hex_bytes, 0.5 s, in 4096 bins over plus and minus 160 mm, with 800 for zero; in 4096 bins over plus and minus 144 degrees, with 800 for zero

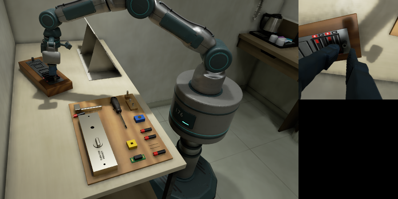R -401 550 898, -10 99 -7, 31 -4 -95, 21. Base. Camera 658, 7 59 80, 99 -11 0

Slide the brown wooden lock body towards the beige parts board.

83A7EE8C47F9801801C4F800800800
